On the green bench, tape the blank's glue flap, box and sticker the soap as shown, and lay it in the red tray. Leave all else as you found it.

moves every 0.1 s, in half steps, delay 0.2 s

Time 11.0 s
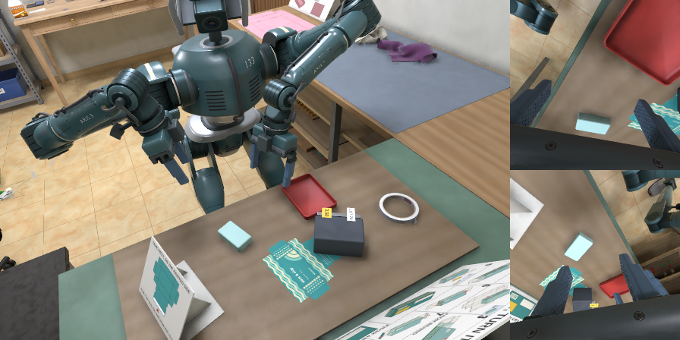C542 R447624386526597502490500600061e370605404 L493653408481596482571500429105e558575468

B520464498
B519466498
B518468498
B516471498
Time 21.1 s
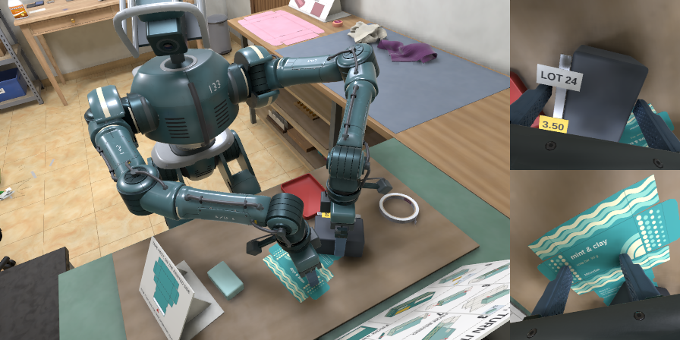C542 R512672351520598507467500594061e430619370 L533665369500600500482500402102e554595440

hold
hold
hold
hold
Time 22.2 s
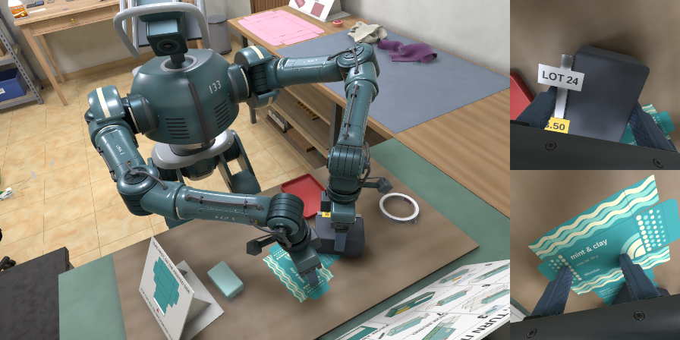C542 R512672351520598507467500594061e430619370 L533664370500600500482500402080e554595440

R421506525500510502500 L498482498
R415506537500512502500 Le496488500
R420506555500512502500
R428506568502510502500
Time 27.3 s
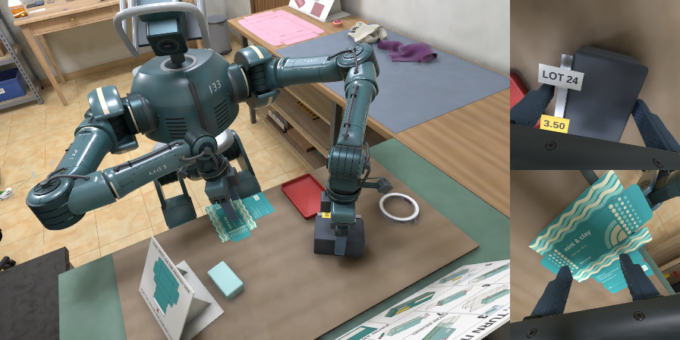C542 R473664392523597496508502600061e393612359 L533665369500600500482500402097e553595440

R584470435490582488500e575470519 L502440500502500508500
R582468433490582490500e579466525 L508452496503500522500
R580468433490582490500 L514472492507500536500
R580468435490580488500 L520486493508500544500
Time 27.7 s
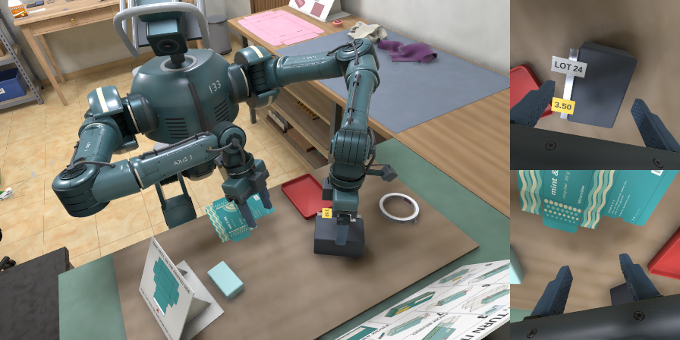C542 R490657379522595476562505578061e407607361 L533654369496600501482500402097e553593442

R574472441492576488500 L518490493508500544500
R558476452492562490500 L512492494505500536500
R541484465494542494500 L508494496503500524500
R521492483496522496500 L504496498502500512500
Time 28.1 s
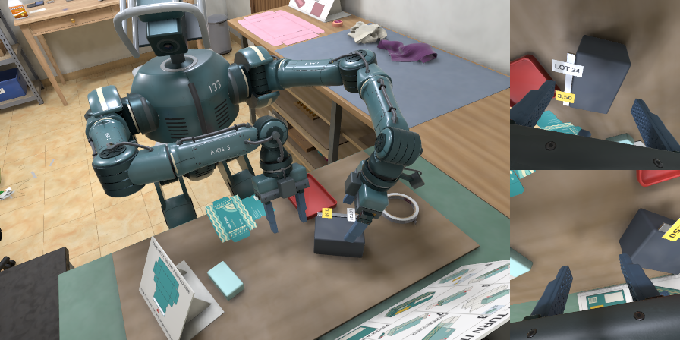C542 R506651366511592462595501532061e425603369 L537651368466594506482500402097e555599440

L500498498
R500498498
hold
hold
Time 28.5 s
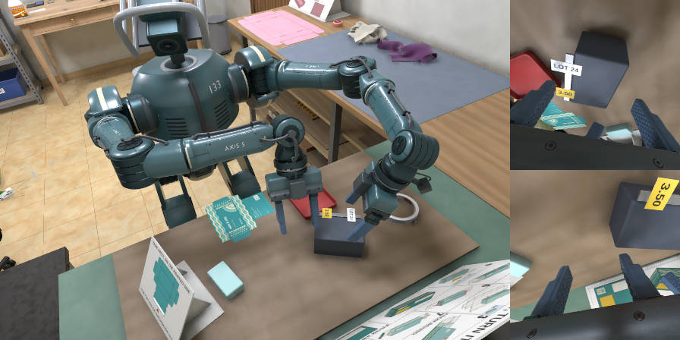C542 R510649362508591459598500517061e432603373 L537650367458591507482499402097e554602438

hold
hold
L502502498
hold
L500502500
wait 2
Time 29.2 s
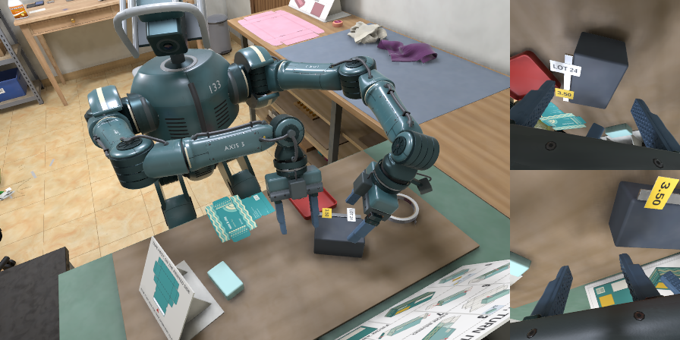C542 R510649362508591458598500518061e432603373 L537650367459591507482500402097e554602438

B500501500
B500504500
B500509500
B500515500
B499520500
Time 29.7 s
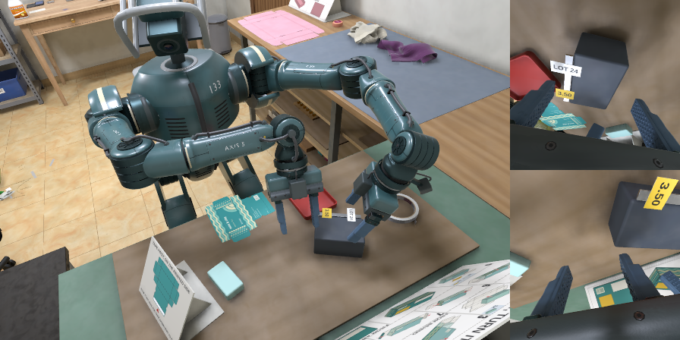C542 R510649362508591458598500518061e432603373 L538650367459591507482500402097e555602438

B499524500
B499527499
B499531499
B499534500
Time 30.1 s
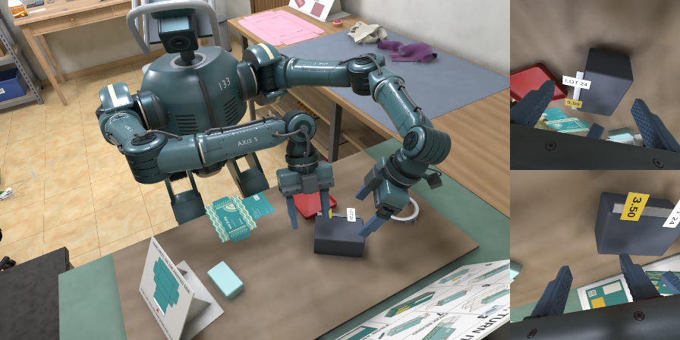C542 R517649366508591458598500518061e439603377 L545650371459591507482500402097e562602442

B499536500
B500537500
B499537499
B499538499
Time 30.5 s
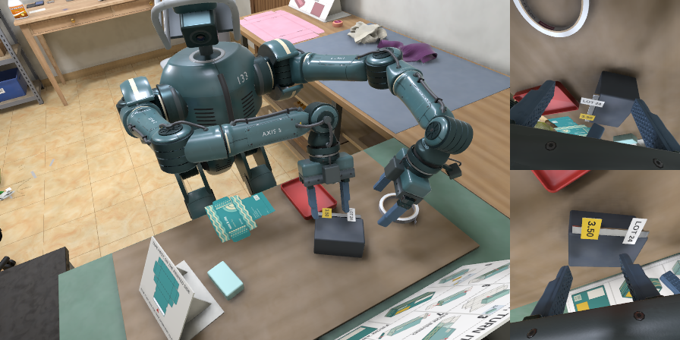C542 R530649372508591458598500518061e452603383 L557650377459591507482499402097e574602448

B499538500
B499536500
B499534500
R498500500 B499532499
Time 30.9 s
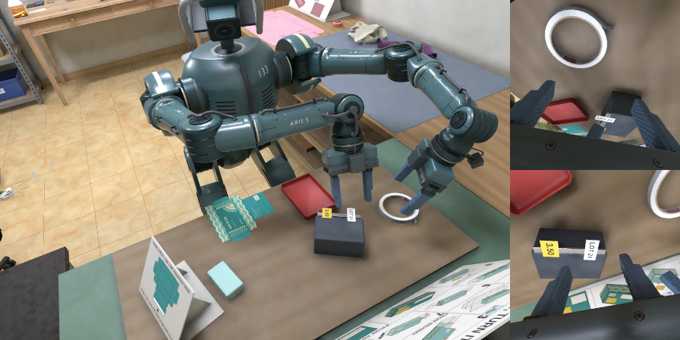C542 R544649379508591458598500517061e466603390 L572650384459591507482499402097e589602455

B500529500
B500525500
B500520500
B499516499
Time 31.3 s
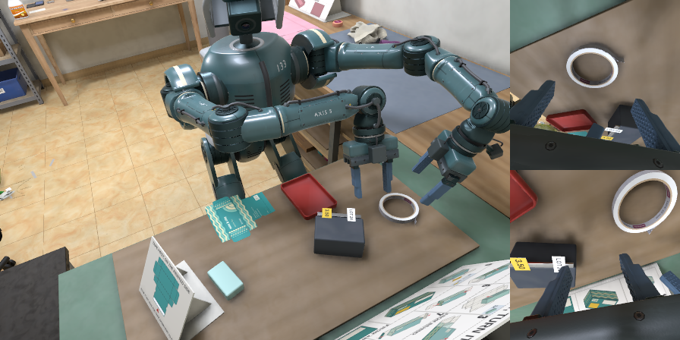C542 R557649385508591458598500517061e478603396 L584650390459591507482499402097e601602461

B499511500
B500506500
hold
L498500498502500500500
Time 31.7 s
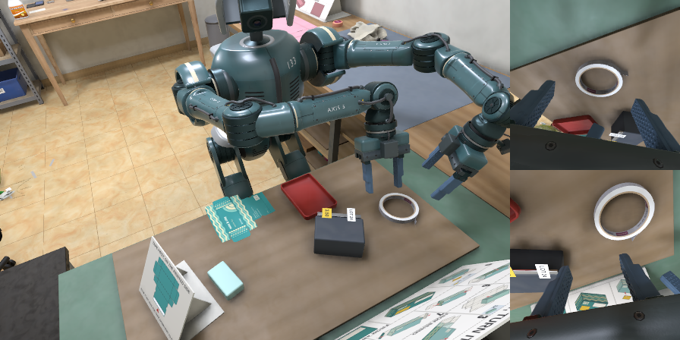C542 R563649388507591458598500517061e485603399 L590650393459591507482499402097e607602464

Le494490498
hold
hold
hold
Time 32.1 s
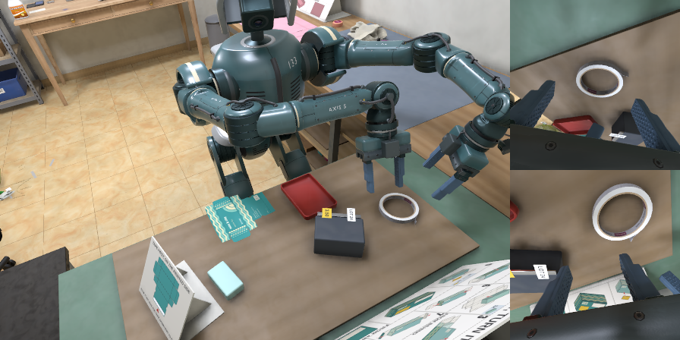C542 R563649388508591458598500517061e485603399 L590650393459591508482500402097e607601463

R504528502500502500466 L502508500500500500460
R508556502500504500500 L504518502500500500460
R512576504500506500500 L506528502500500500460
R512574504500506500500 L506534502500500500460
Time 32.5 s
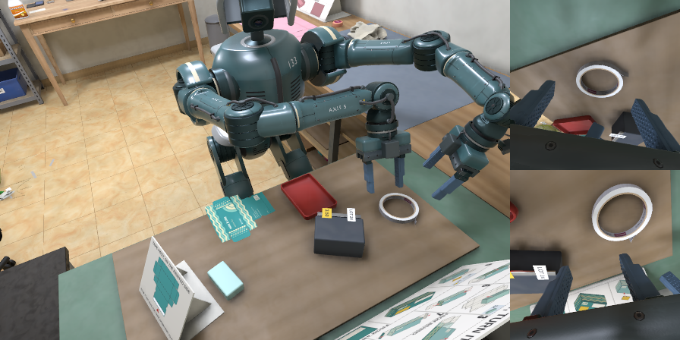C542 R563651388507591458599500517057e485604399 L591651393459591508482500402093e607601463

R508558504500504500500 L504534502500500500460
R504540502 L504530502500500500460
R500526500 L504524502500500500460
R500522500e500504500 L504516502500500500467
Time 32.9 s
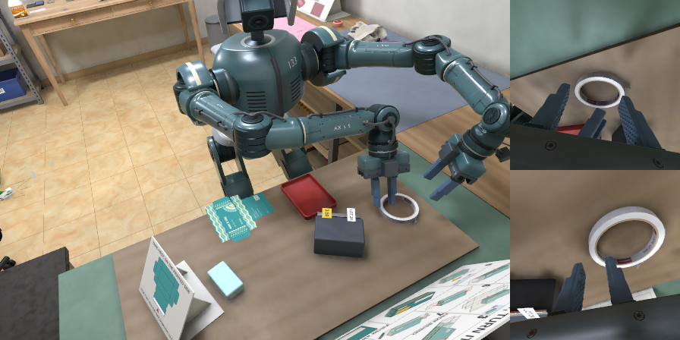C542 R566666389505591458599500513027e489612400 L592657393458591508482500402057e608604464

R500514500 L502508502
hold
hold
hold
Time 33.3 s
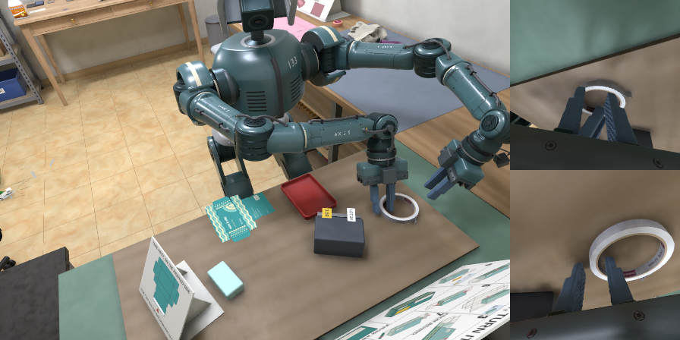C542 R566670389505591458599500513027e489614400 L592661394458591508482500402021e609606464

R500500500500500500474
hold
hold
hold
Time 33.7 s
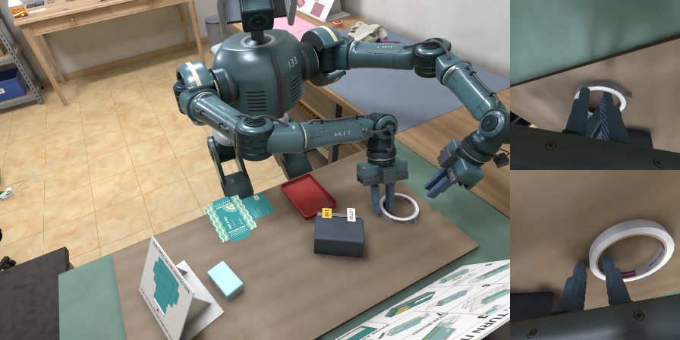C542 R566671389506591458599500513019e489614400 L592661394458591508482500402015e609606464

hold
hold
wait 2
R502498494500482500500
R504498486500464500500
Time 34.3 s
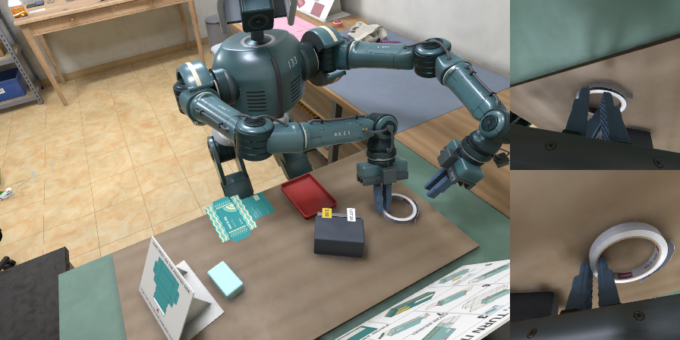C542 R566671389505591458599500513009e489614400 L592661394458591508482500402015e609606464

R507498480500448500500
R511498480500440500500
R515498481500434500500
R517500483502434500500e469504483
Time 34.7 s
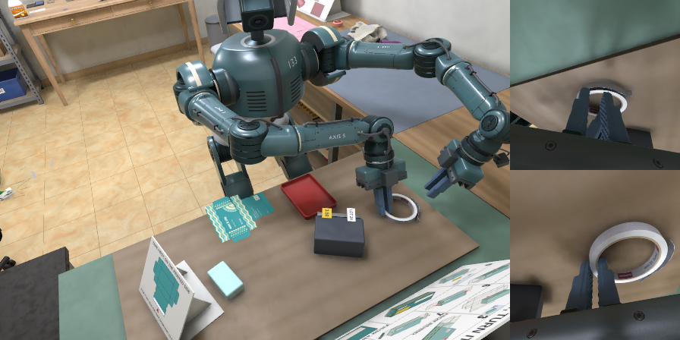C542 R567670387515591460594500535009e485614397 L592661394458591508482500402015e609606464

R519500485502434500500e473506485 Le498496498
R520498487500434498500e482510489
R522500489500434498500
R522504491500436500500
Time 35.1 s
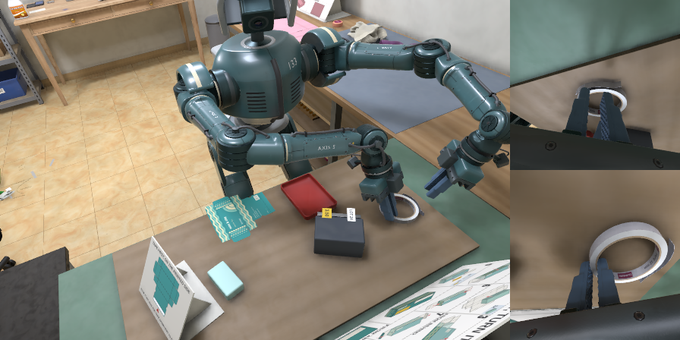C542 R570670383531591472567500575009e478615393 L592661394458591508482500402015e609606464

R518502493500446500500
R514502498500460500500
R508500500498480500500
R502502500
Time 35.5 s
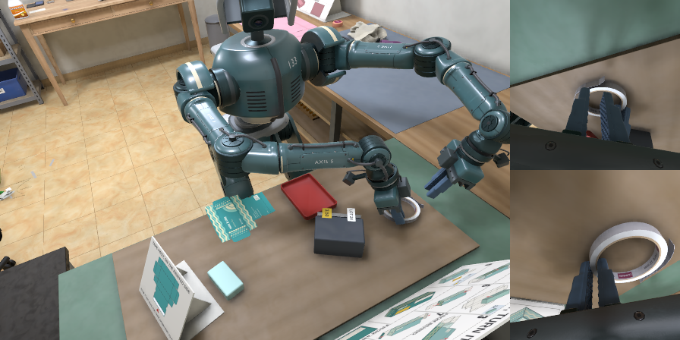C542 R574670381541591489528499596009e477619393 L592661394458591508482500402015e609605464

R500500500500498500500
hold
hold
L498516500502500512500
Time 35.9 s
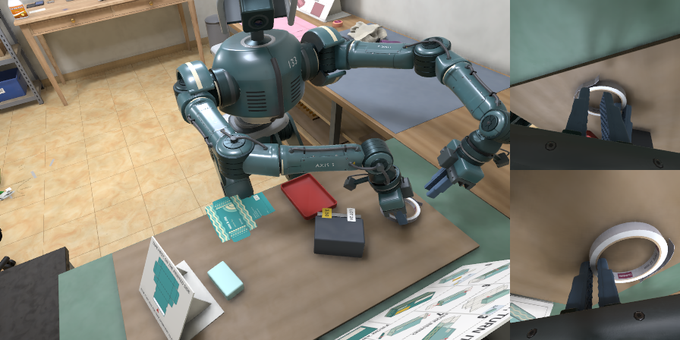C542 R575670381542591492518500598009e478620393 L592661394458591508482500402015e609605464

L496532500503500526500
L498542500505500532500
L498538498505498530500
L496530498505498522500
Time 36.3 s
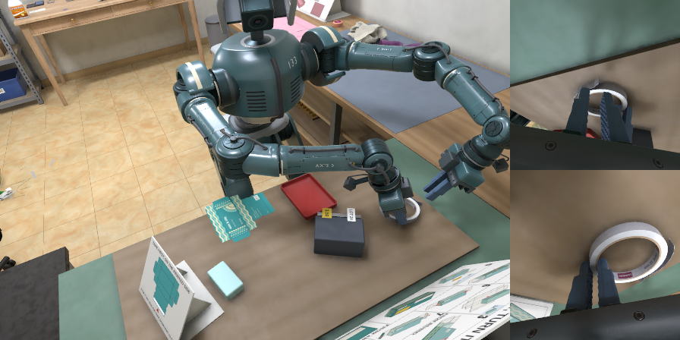C542 R575670381541591492518500598009e478620393 L592664394450586509482500402015e608609463

L498522500504500512500
L498514500
L498512500
hold
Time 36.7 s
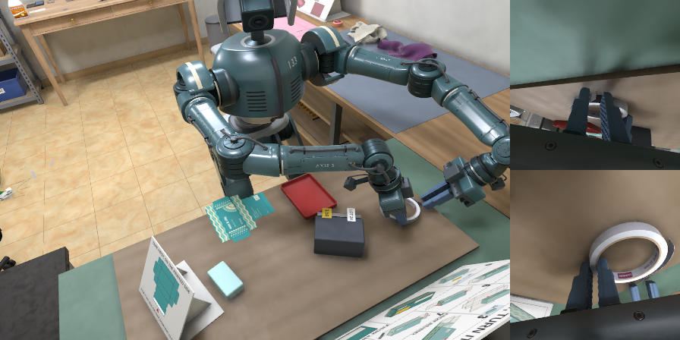C542 R575670381541591492518500598009e478620393 L592671393437577511483500401015e606618459

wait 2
L502500502
L502496502
L498496502
L490498502
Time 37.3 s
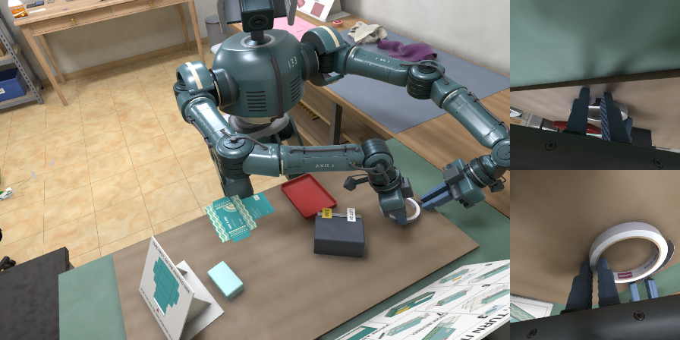C542 R575670381542591492518500598009e478620393 L591671393437576512483500402015e605619459

L490500502
hold
L498498500
hold
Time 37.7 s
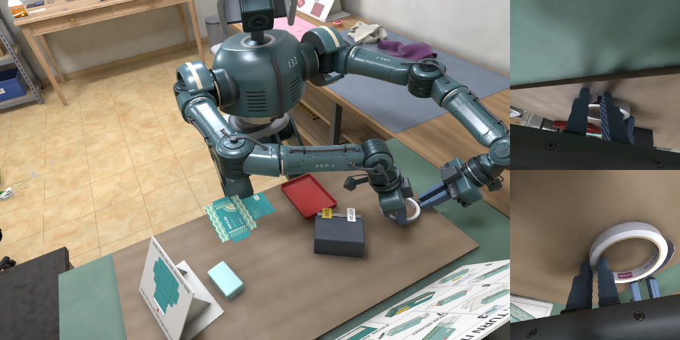C542 R575670381541591492518500598009e478620393 L590671394437577512483500402015e606618460

hold
hold
L500500500500500500485
hold
hold
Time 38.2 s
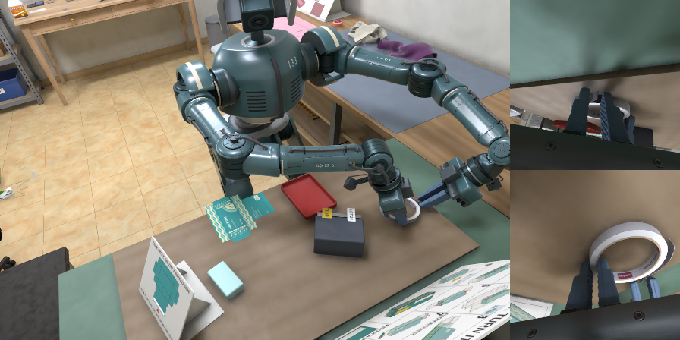C542 R575670381541591492518500598009e478620393 L590671394437577511483500402015e607618460

hold
hold
hold
hold
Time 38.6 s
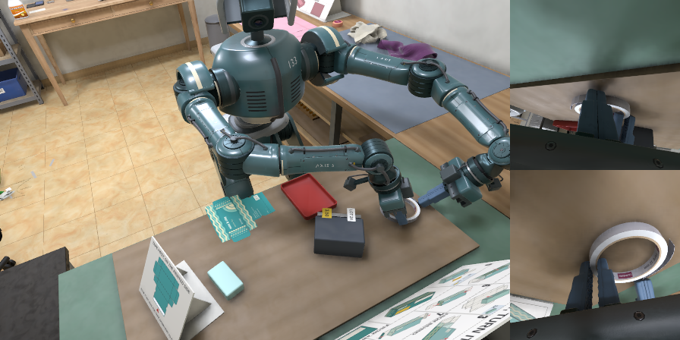C542 R575670381541591492518500598009e478620393 L590671394437577511483500402000e607618460

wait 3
L504500508500494500500
Re498500500 L509500520500480500500e536486549
L513500530498470500500
L511500536498464500500
L507500536500460500500
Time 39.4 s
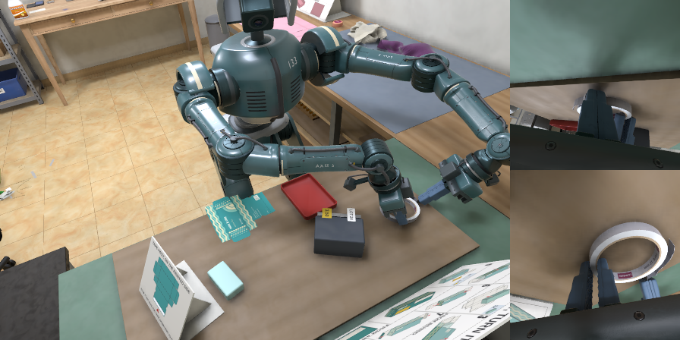C542 R575670381542591492518500598009e478620393 L591671397436577506492500400000e610617464

L505500536500458502500
L501500536500456502500
L495498536500456500500e525488591
L493498532500460500500e517488581
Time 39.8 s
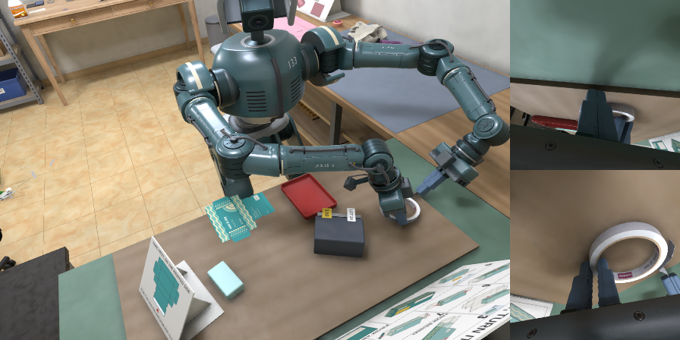C542 R575670381542591492518500598009e478620393 L592671404437576486521500402000e620615483

L493500528500466502500e510488562
L499500522500476502500e506496548
L508500514500488500500
L512500510
